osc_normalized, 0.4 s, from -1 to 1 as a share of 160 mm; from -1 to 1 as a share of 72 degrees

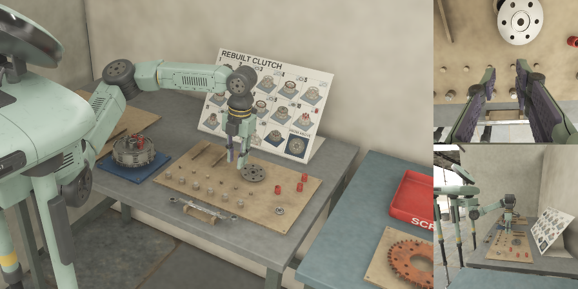R 656 -224 93, -1 0 -100, 7 -100 0, 28. Base. Camera -301 -855 856, 68 50 -53, 61 -79 3

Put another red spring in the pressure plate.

[0.180, -0.524, -0.056, 0.002, -0.002, -0.083, 0.53, 0.000, 0.000, 0.000]
